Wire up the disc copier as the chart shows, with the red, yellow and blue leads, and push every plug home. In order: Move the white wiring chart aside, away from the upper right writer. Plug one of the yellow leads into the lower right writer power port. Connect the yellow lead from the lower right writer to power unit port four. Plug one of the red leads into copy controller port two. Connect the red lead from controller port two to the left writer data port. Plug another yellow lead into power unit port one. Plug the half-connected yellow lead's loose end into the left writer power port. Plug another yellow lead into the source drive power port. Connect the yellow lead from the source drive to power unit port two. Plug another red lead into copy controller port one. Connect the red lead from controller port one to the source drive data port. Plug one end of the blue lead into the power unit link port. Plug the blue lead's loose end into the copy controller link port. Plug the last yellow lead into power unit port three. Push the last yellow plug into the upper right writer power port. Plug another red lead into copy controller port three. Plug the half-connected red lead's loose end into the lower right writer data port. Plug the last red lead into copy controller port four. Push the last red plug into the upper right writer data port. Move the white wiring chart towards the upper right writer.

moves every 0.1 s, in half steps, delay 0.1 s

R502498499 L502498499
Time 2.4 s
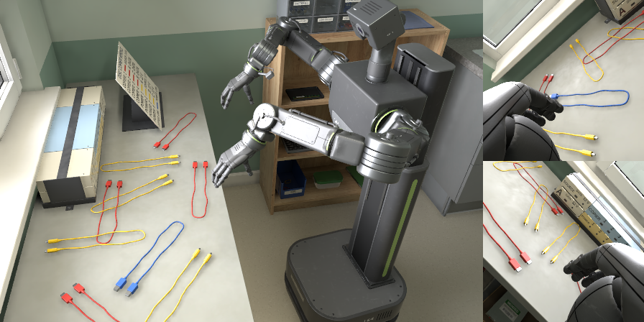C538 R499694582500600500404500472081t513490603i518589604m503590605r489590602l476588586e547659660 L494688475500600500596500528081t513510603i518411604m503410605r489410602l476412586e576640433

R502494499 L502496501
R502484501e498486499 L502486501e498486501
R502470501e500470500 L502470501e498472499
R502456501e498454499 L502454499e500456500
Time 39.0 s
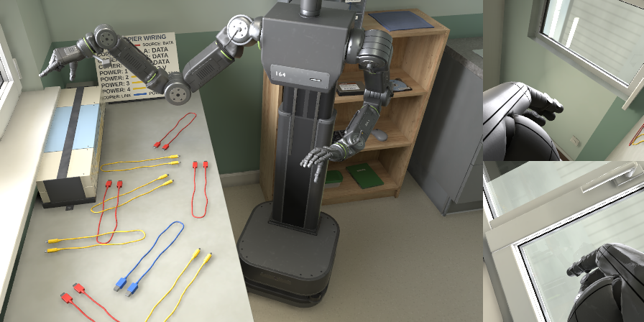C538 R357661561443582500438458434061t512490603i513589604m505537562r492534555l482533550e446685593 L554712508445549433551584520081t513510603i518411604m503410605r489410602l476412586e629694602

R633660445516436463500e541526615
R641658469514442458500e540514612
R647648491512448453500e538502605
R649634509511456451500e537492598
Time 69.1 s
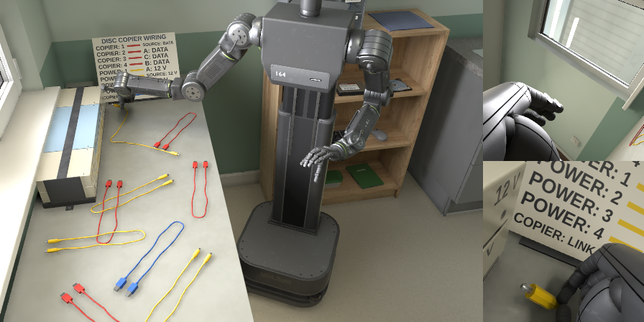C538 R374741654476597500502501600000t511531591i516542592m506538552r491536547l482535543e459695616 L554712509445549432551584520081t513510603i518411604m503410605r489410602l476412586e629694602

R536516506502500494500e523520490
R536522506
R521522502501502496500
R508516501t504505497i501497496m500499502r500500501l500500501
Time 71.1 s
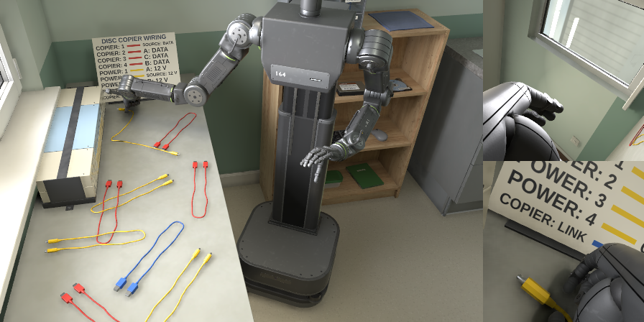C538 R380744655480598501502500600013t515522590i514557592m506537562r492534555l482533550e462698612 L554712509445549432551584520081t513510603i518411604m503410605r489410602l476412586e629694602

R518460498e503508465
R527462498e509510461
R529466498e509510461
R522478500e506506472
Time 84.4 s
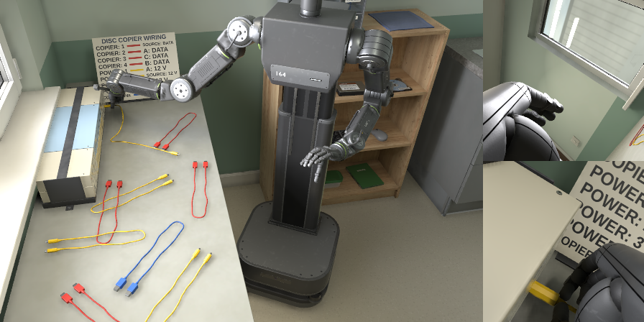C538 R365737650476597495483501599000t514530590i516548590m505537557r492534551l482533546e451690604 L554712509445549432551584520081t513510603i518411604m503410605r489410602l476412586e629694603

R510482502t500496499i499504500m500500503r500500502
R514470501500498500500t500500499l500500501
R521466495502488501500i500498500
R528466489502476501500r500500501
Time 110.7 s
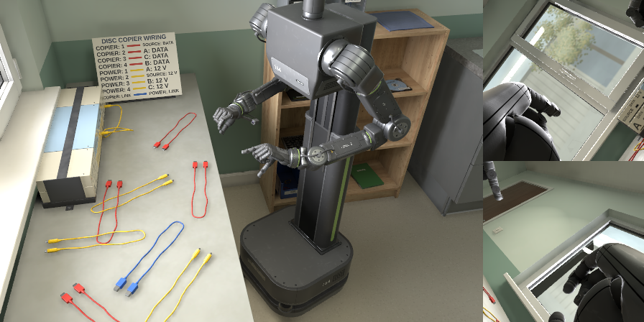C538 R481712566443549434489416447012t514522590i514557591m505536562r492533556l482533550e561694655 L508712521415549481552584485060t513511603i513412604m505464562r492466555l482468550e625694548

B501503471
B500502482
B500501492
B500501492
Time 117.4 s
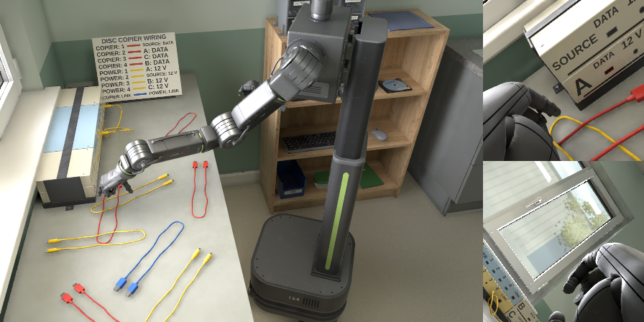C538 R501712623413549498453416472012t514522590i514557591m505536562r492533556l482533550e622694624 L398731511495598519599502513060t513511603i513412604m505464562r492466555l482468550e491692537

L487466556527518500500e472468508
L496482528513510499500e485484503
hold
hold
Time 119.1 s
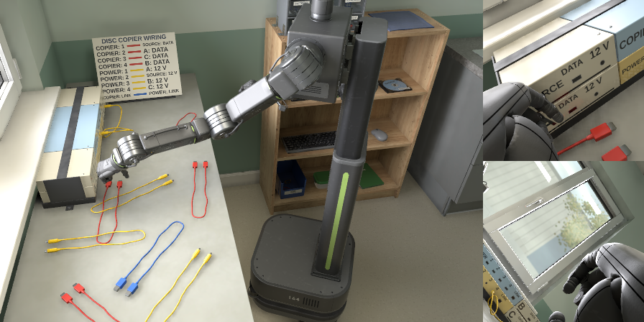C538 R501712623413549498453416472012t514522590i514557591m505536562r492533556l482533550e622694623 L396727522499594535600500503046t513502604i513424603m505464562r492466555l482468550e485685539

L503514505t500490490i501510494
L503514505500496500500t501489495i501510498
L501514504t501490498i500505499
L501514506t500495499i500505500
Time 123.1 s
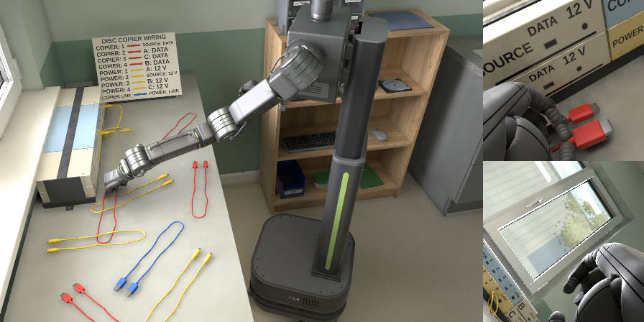C538 R501712623413549498453416472012t514522590i514557591m505536562r492533556l482533550e622694623 L396741527496594534599501511000t515470591i519457592m506463558r492465552l482467547e489688540

Lt501490495i499509494m500500499r499500499l500499499
Lt502489494i501510493m500500498r499500498l500499499
Lt502491495i501508494m500500497l500499498
Lr500499498
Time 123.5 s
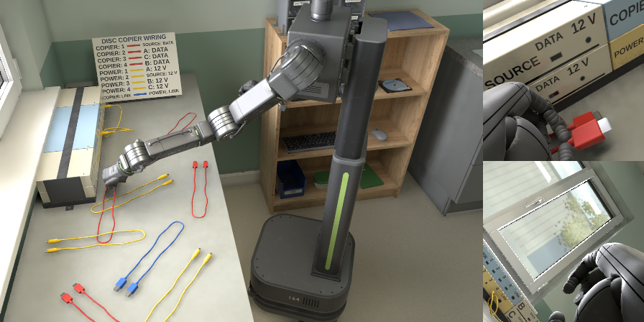C538 R501712623413549498453416472012t514522590i514557591m505536562r492533556l482533550e622694623 L396737527496594534599501511000t513470591i516457592m506463557r491465551l482466546e489688541

Lm500500498r500499498l500499498
L502498499m500500498 B500500499
L503498497
L503498495500498500500 B500500498
L506498491 B500501497
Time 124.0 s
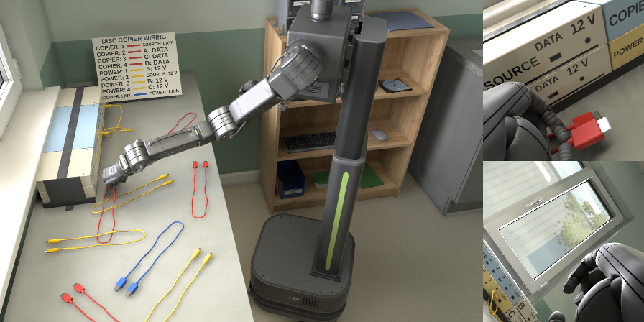C538 R502712623413549498453416473012t514522590i514557591m505536562r492533556l482533550e622694623 L396737527496594534599501510000t513470590i516457592m506463554r491464548l481465543e488688541

L507498489 B500501496
L507498487500498500500 B501500495
L507498485500496500500 B501500494
L508498483 B500501493
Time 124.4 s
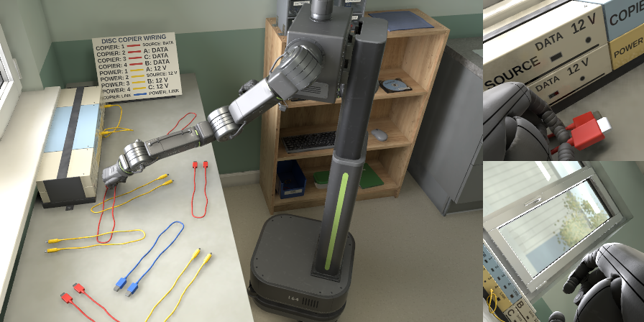C538 R502712624413549500453416473012t514522590i514557591m505536562r492533556l482533550e622694623 L396737527496594534599501510000t513470590i516457592m506463553r491464548l481465543e488689542

L510498480500496500500 B500501493
L511498476500496500500 B501501492
L511498476500496500500 B501501491
L511500474500496500500 B500501490
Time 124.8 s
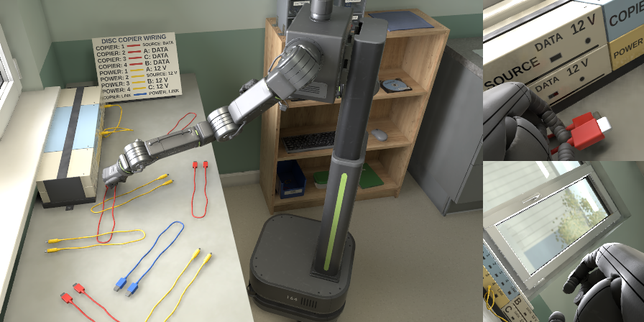C538 R503712625413549501452416474012t514522590i514557591m505536562r492533556l482533550e623694621 L396737527496594534599501511000t513470591i516457592m506463553r491464548l481465543e488690543

L513498472500496500500 B500501489
L514498468500494500500 B501501489
L514498466500494500500 B501502488
L514500464500494500500 B501502487
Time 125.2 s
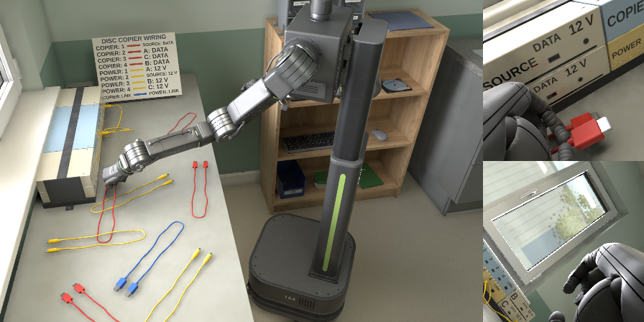C538 R504712627413549504451416476012t514522590i514557591m505536562r492533556l482533550e624694619 L396737527496594535599501510000t513470591i516457592m506463553r491464548l481465543e488691544

L516498464500494500500 B501501486
L518498460500492500500 B501501485
L519498460500492500500 B501502485
L519498458500492500500 B501502484
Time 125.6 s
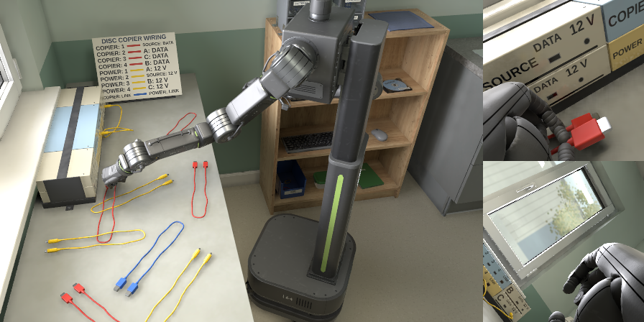C538 R506712630413549508450416478012t514522590i514557591m505536562r492533556l482533550e625694617 L395737528496594535599500510000t513470590i516457592m506463553r491464548l481465543e487692545

L519498454500492500500 B501502483
L518498454500492500500 B501502483
L520498451500492500500 B501502483
L521498449500492500500 B501502482
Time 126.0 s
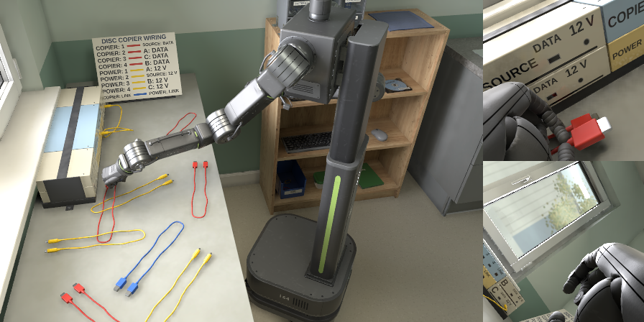C538 R508712632414549512449416480012t514522590i514557591m505536562r492533556l482533550e627694613 L395737528496594535599500511000t513470590i516457592m506463553r491464548l481465543e486694546

L523498447500492500500 B501502481
L524498447500490500500 B501502480
L523498445498490500500 B501502479
L523498444498490500500 B502502479
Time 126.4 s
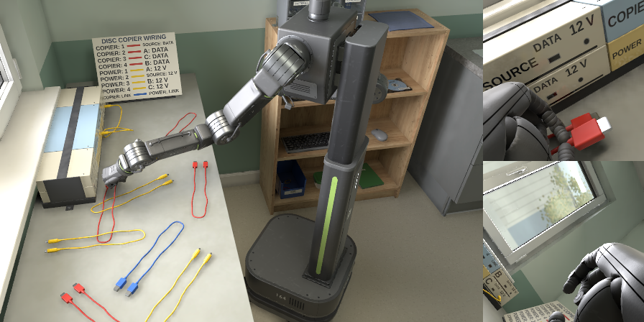C538 R511712635415549517448416483012t514522590i514557591m505536562r492533556l482533550e628694610 L396737528496594535599500510000t513470590i516457592m506463553r491464548l481465543e486696548

L524498442500490500500 B502503479
L525500441500490500500 B501503479
L526498439500490500500 B501502478
L527498438500490500500 B502502477
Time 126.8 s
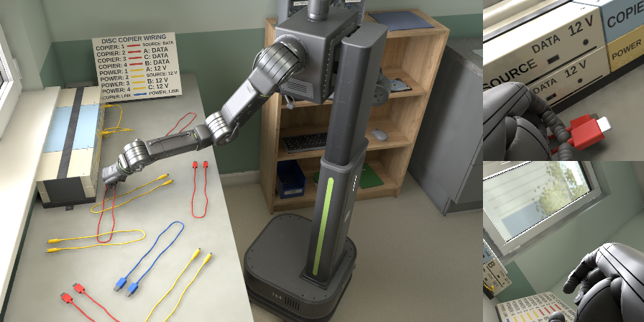C538 R514712639416549523447416487012t514522590i514557591m505536562r492533556l482533550e629694605 L395737528496594535599500510000t513470590i516457592m506463553r491464548l481465543e485698549

L528496440500488500500e505506484 B502503477
L526500437500488500500e507506485 B501503477
L527500435500488500500 B501503477
L528498434500490500500 B502502476
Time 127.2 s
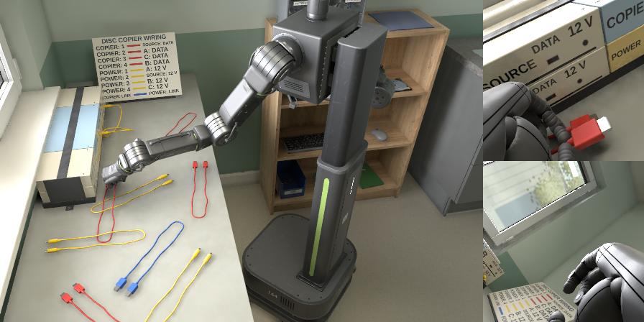C538 R518712642418549529446416490012t514522590i514557591m505536562r492533556l482533550e631694600 L395737528496594535599500510000t513470590i516457592m506463553r491464548l481465543e484700551

L527496435500490500500 B502502476
L528498435498488500500 B501503476
L529498434498488500500 B501503475
L529498431500488500500 B502503475
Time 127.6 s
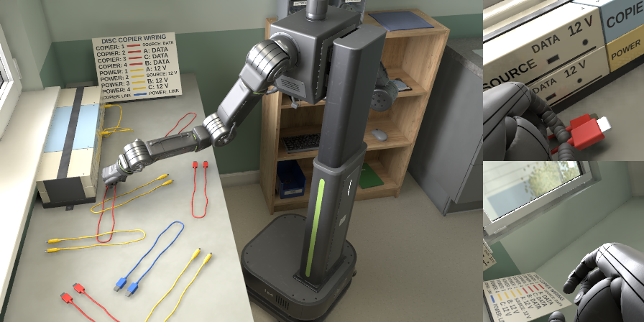C538 R522712645420549535446416494012t514522590i514557591m505536562r492533556l482533550e631694595 L395737528496594535599501510000t513470590i516457592m506463553r491464548l481465543e483701552

L528498432500488498500 B502503475
L527500434500488498500 B502503475
L528498433500488500500 B501502475
L528498432500488500500e507506479 B501502475
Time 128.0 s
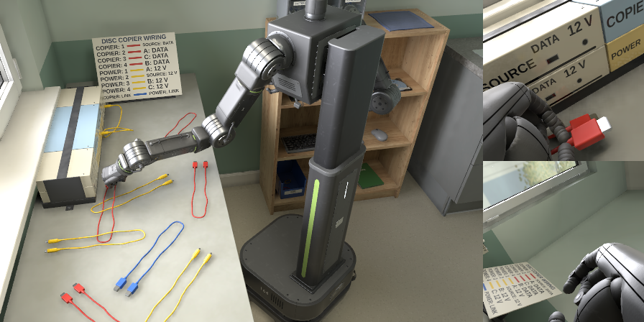C538 R526712648423549541446416499012t514522590i514557591m505536562r492533556l482533550e632694590 L395737528496594535599500510000t513470590i516457592m506463553r491464548l481465543e482703553

L531498430500488500500e506506479 B502503475
L530498431500488500500 B502503475
L527498431500488500500 B501503475
L528498432498488501500 B501503475
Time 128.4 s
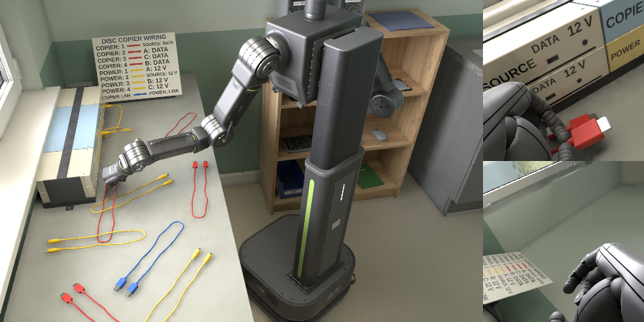C538 R531712650426549546446416503012t514522590i514557591m505536562r492533556l482533550e632694585 L395737528496594535599500510000t513470590i516457592m506463553r491464548l481465543e481704555

L529498433500488500500 B502503475
L528498432500488500500 B502503475
L526498434500488500500 B502503476
L527498435497488499500 B502502476
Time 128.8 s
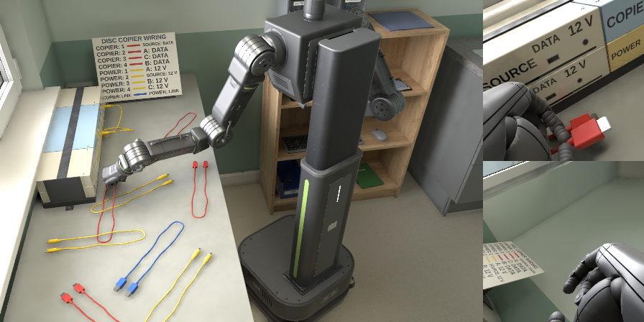C538 R536712652430549552446416507012t514522590i514557591m505536562r492533556l482533550e632694579 L395737528496594535599500510000t513470590i516457592m506463553r491464548l481465543e480705556

L528498433499488498500e505502478 B501502476
L528498436500488500500 B501503476
L527498436500488500500 B502503476
L526500435498490501500 B502503477
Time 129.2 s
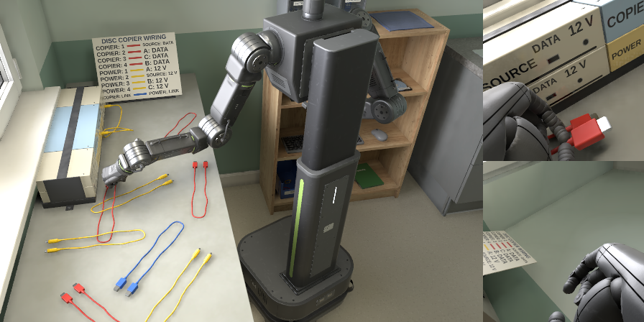C538 R541712654434549557447416511012t514522590i514557591m505536562r492533556l482533550e631694574 L396737528496594535599500510000t513470590i516457592m506463553r491464548l481465543e479706557

L524498438498490501500 B501502477
L527498440500490500500 B501502477
L527498441500490500500 B501503478
L526498440500490500500 B502503479
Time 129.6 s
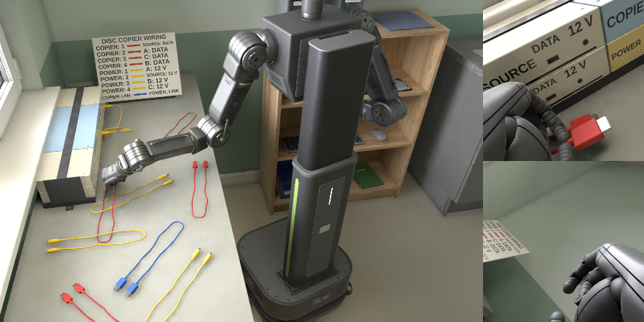C538 R546712655438549562448416515012t514522590i514557591m505536562r492533556l482533550e630694569 L395737528496594535599501510000t513470590i516457592m506463553r491464548l481465543e478706558

L523500441500490500500 B502502479
L523498445499490498500 B501502479
L523498446499490498500 B501502479
L524498445498490501500 B501502480
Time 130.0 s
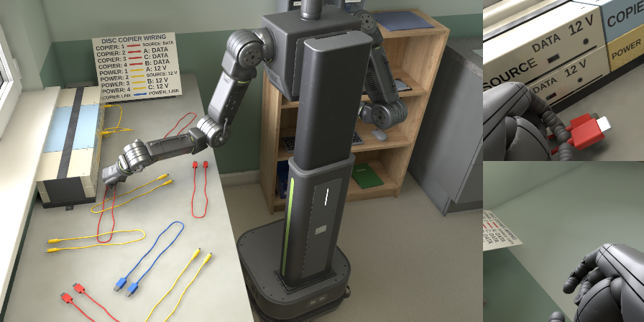C538 R550712656443549565449416518012t514522590i514557591m505536562r492533556l482533550e628694565 L395738528496594535600500510000t513470590i516457592m506463553r491464548l481465543e478707558

L523498447498490501500 B501502481
L521498450500490500500 B501502482
L520498452500490500500 B501502482
L519498455500492500500 B501502483
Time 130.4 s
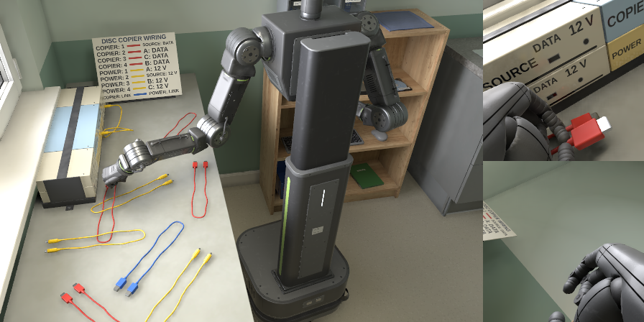C538 R555712657447549569450416521012t514522590i514557591m505536562r492533556l482533550e627694561 L396737528496594535599500510000t513470590i516457592m506463553r491464548l481465543e477707559

L519498455499492498500 B501502483
L518498457500492500500 B501502484
L518498457499492501500 B501502485
L517498462499494501500 B501502486
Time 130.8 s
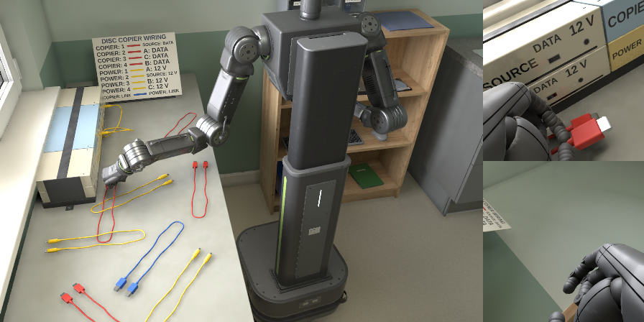C538 R558712657450549571451416524012t514522590i514557591m505536562r492533556l482533550e626694557 L396737527496594535599500510000t513470590i516457592m506463553r491464548l481465543e477707559

L516498462499494499500 B501501486
L516498465500494500500 B501501487
L516498467500494500500 B501502488
L514498469500494500500 B501502488
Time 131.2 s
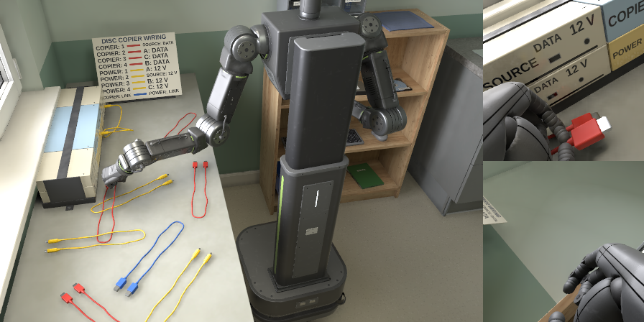C538 R561712657453549573452416526012t514522590i514557591m505536562r492533556l482533550e624694555 L396737527496594535599500510000t513470590i516457592m506463553r491464548l481465543e477706559

L512500470500494500500 B501501489
L511498474500494500500 B501501490
L512498476 B500501491
L512498478500496500500 B500501492
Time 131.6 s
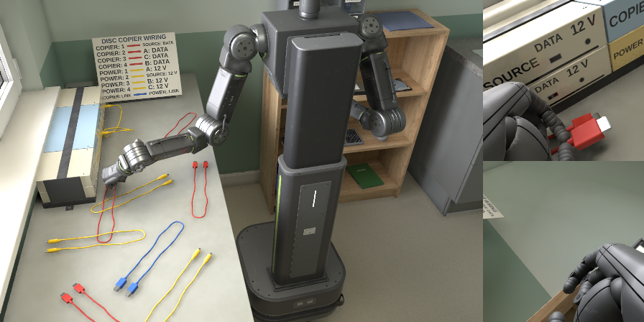C538 R564712657456549575453416527012t514522590i514557591m505536562r492533556l482533550e623694553 L395737527496594535599500511000t513470590i516457592m506463553r491464548l481465543e477706560

L510498480500496500500 B501501493
L508498483 B501501493
L506498487 B500500494
L505498488499498502500 B500500495
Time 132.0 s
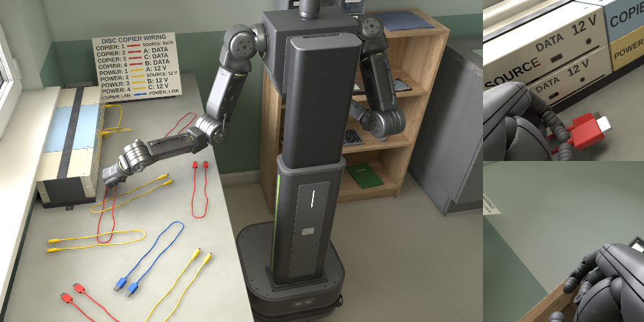C538 R565712657457549576454416528012t514522590i514557591m505536562r492533556l482533550e622694551 L396737527496594535599500511000t513470590i516457592m506463553r491464548l481465543e476706560

L508498488 B500500496
L505498491500498500500 B500501497
L504500495 B500501498
L501500498500498500500
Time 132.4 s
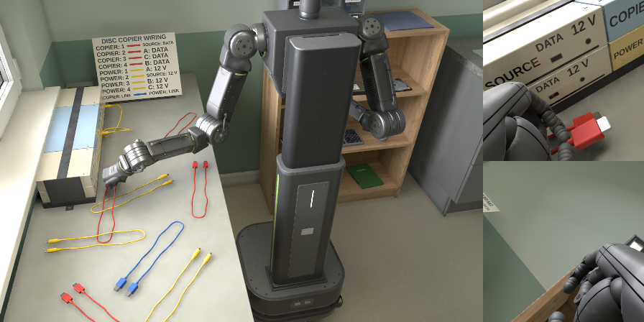C538 R566712657458549577454416529012t514522590i514557591m505536562r492533556l482533550e622694551 L396737527496594535599501510000t513470590i516457592m506463553r491464548l481465543e477706559

L503498500
hold
hold
hold
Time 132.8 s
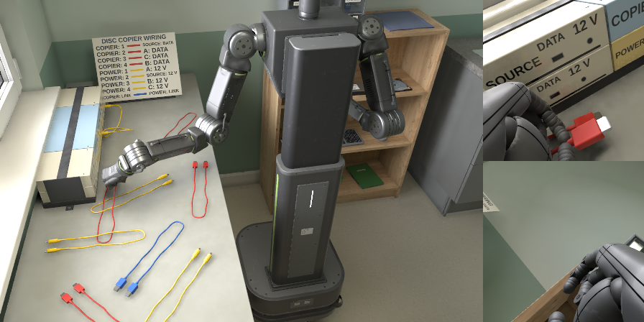C538 R566712657459549577454416529012t514522590i514557591m505536562r492533556l482533550e622694550 L396737527496594535599501511000t513470590i516457592m506463553r491464548l481465543e477706559

hold
E509500
E532500
E565500
E598500
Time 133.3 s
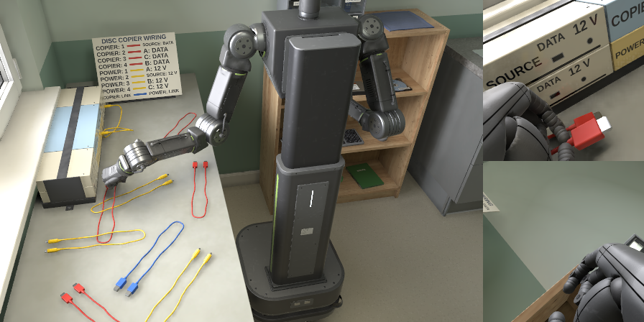C538 R566712657459549577454416529012t514522590i514557591m505536562r492533556l482533550e622694550 L396737527496594535599501511000t513470590i516457592m506463553r491464548l481465543e477706559

E622500
E634500
E631500
E614500
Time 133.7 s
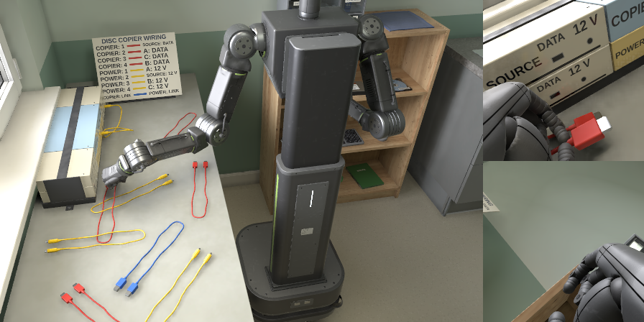C538 R566712657459549577454416529012t514522590i514557591m505536562r492533556l482533550e622694550 L396737527496594535599501511000t513470590i516457592m506463553r491464548l481465543e477706559

E584500
hold
hold
hold
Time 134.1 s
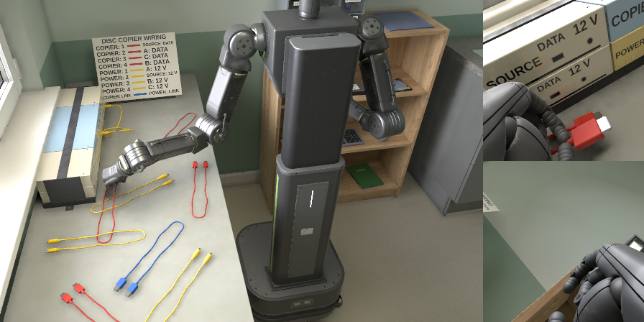C538 R566712657459549577454416529012t514522590i514557591m505536562r492533556l482533550e622694550 L396737527496594535599501511000t513470590i516457592m506463553r491464548l481465543e477706559

hold
hold
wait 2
L501488506498492502500e514506503
L503480514496482504500e525512514
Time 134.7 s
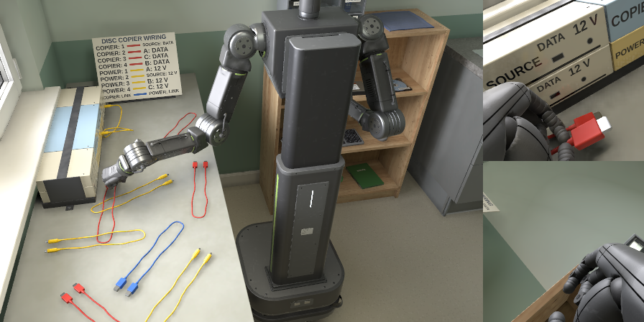C538 R566712657459549577454416529012t514522590i514557591m505536562r492533556l482533550e622694550 L396737527496594535599501511000t513470590i516457592m506463553r491464548l481465543e477706559

L501474530492472503500e522516548
L500472542491464505500t502489494i502510493m500499499r500499499l500500499e517516576
L499472552489460505500t503487493i503511492e514514592
L499474554489458507500t503486492i503513491
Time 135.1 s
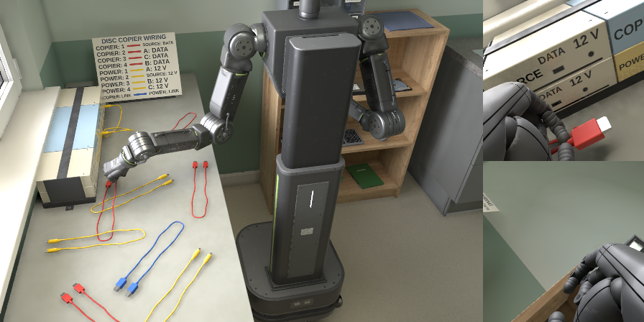C538 R566712656459549577454416529012t514522590i514557591m505536562r492533556l482533550e622694550 L395733531489595530596503526000t513470590i516457592m506463553r491464548l481465543e480708567

L499478556489458507500t503484491i503514489
L499478556489458507500t504482490i504516488
L499480558489458505500t504482489i504516487
L497482558489458505500
